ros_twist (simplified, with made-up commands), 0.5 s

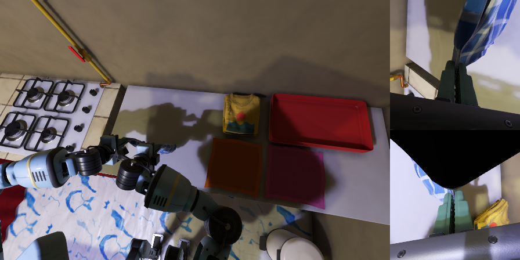R 605 -59 209, 60 0 -80, 80 0 60, 3. L 623 102 184, 60 0 -80, -80 0 -60, 4. Base. Camera 455 -320 898, 33 16 -93, 16 -98 -11

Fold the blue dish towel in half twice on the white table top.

right_twist: {linear: {x: -0.106, y: 0.062, z: 0.037}, angular: {x: -0.09, y: 0.53, z: -0.30}}
right_gripper: {position: 0.004}
left_twist: {linear: {x: -0.063, y: 0.036, z: -0.016}, angular: {x: -0.08, y: 0.53, z: -0.28}}
left_gripper: {position: 0.004}
cmd_vel: {linear: {x: 0.000, y: 0.000}, angular: {z: 0.000}}
